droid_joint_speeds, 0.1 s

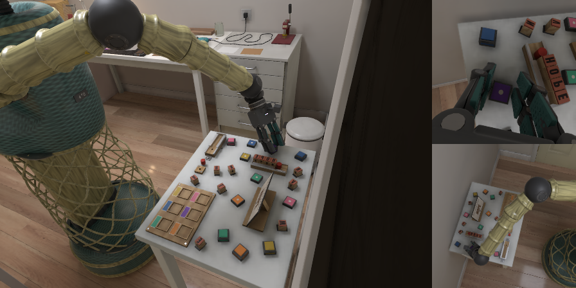R joints 111 -12 39 75 96 57 116, 874 152 800, 46 -29 -84, -54 -84 0, 38. Torso joints 585. Base. Camera 991 -583 1427, -33 70 -64, 93 35 -10

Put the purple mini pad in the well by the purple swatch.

[0.00, 0.00, 0.01, -0.01, 0.01, 0.01, -0.02, 0.83, 0.000, 0.000, 0.000, 0.00]
